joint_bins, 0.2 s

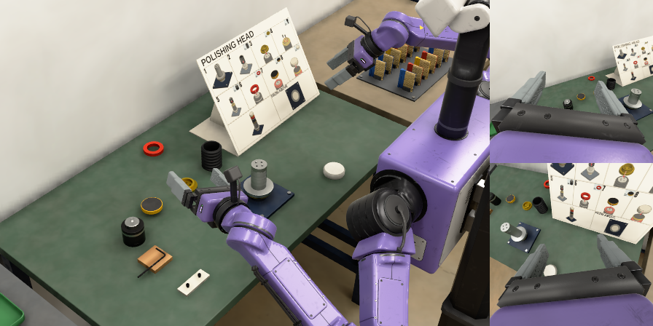R joints 105 88 90 134 68 68 1, 480 -245 243, 62 35 -71, 49 -87 0, 94. L joints 130 139 76 142 94 43 -51, 410 397 331, 94 -32 -7, -33 -89 -32, 94. Torso joints 716. Base. Camera -301 1155 1215, 47 -61 -63, -79 -62 1

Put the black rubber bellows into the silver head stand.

121 96 119 119 101 118 163 241 128 128 128 128 128 128 128 255 128 128 128 128
